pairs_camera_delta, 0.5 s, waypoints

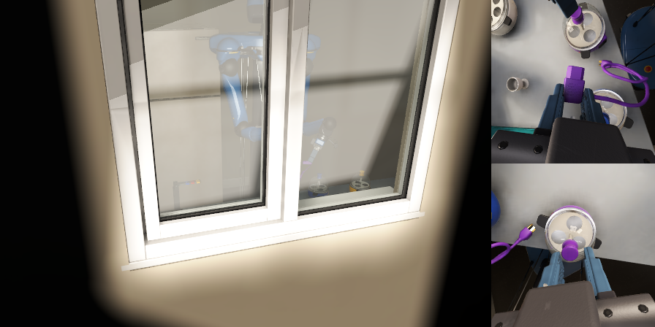R 191 47 2243, 0 92 38, -78 24 -58, 30. L 360 -20 2252, -44 89 11, 17 -4 98, 26. Base. Camera 1094, 0 -92 -39

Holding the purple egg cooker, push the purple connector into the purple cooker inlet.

R: position x=+1 y=-3 z=+11 rotation rx=+0.4 ry=-1.3 rz=-0.2 grip=+26 | L: position x=+0 y=+0 z=+0 rotation rx=+0.0 ry=+0.0 rz=+0.0 grip=-26 | base forward=+0 left=+0 turn_left=+0.0
